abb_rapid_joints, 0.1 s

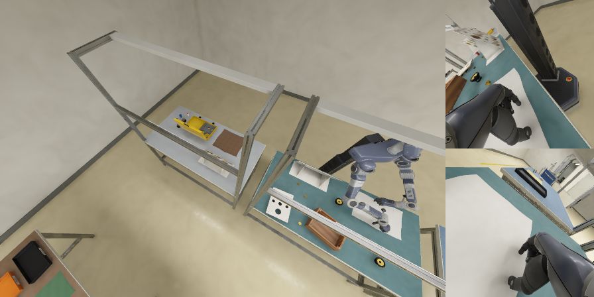R joints 21 50 -86 65 48 -39 5, 551 9 835, 1 1 -100, 72 69 1, 33, tips 15 13 124, 15 78 125, 6 44 74, -10 40 66, -21 39 60. L joints 52 47 -90 74 83 -93 -112, 367 177 836, -1 -1 -100, 72 69 -1, 31, tips 15 -14 124, 15 -78 126, 6 -43 74, -10 -40 66, -22 -39 60. Torso joints 671. Base. Camera 305 -1440 2501, -51 10 -86, 23 97 -3
T_ROB_R: MoveAbsJ [20.8,50.0,-86.1,64.9,48.5,-39.3,5.1], vmax, fine, tool0;
T_ROB_R: g_MoveTo 32.8;
T_ROB_R: Set_thumb [14.7,13.1,124.1];
T_ROB_R: Set_index [14.8,77.9,124.9];
T_ROB_R: Set_middle [6.1,43.8,74.1];
T_ROB_R: Set_ring [-9.7,40.1,66.0];
T_ROB_R: Set_little [-21.4,38.9,59.8];
T_ROB_L: MoveAbsJ [51.7,46.6,-90.1,74.4,82.8,-92.7,-111.9], vmax, fine, tool0;
T_ROB_L: g_MoveTo 31.3;
T_ROB_L: Set_thumb [15.2,-14.4,124.4];
T_ROB_L: Set_index [15.0,-78.0,125.7];
T_ROB_L: Set_middle [6.2,-43.5,74.1];
T_ROB_L: Set_ring [-9.6,-40.3,65.9];
T_ROB_L: Set_little [-21.6,-39.4,59.7];
Set_torso [671.4];
Set_base [0.0,0.0,0.0];

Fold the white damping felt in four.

T_ROB_R: MoveAbsJ [19.6,50.2,-85.6,63.4,49.1,-38.7,4.7], vmax, fine, tool0;
T_ROB_R: g_MoveTo 16.7;
T_ROB_R: Set_thumb [14.7,14.1,124.1];
T_ROB_R: Set_index [14.8,73.7,124.8];
T_ROB_R: Set_middle [6.1,44.2,73.9];
T_ROB_R: Set_ring [-9.8,40.8,65.9];
T_ROB_R: Set_little [-21.2,38.9,60.0];
T_ROB_L: MoveAbsJ [52.0,46.0,-90.4,74.9,82.4,-92.3,-111.1], vmax, fine, tool0;
T_ROB_L: g_MoveTo 12.4;
T_ROB_L: Set_thumb [15.1,-19.8,124.4];
T_ROB_L: Set_index [14.9,-72.0,125.7];
T_ROB_L: Set_middle [6.2,-43.4,73.9];
T_ROB_L: Set_ring [-9.7,-40.3,66.0];
T_ROB_L: Set_little [-21.4,-39.4,59.8];
